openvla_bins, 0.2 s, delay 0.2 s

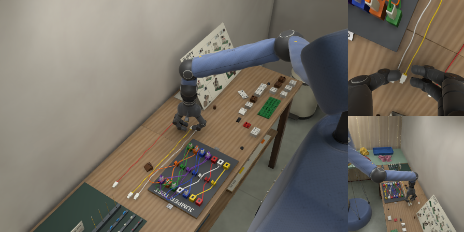R 76 61 1979, 4 69 72, -97 -14 19, 19, tips 0 -22 158, 15 20 160, -15 20 160. Base. Camera 1445, -1 -72 -69

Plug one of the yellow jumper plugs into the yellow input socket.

132 128 135 128 128 128 32 128 128 128 128 128 128 128 128 128 128 128 128
